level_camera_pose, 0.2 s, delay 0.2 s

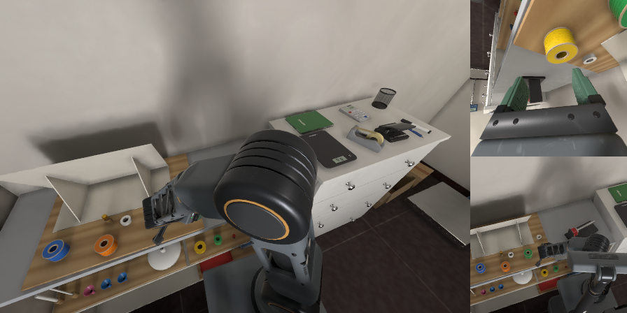R -156 563 311, 15 85 51, -92 -6 38, 76. Base. Camera 658, 0 71 71, 100 0 0
R461641328515585551408494538076 B500500500

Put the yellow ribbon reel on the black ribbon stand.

R452645321519575563405499531076
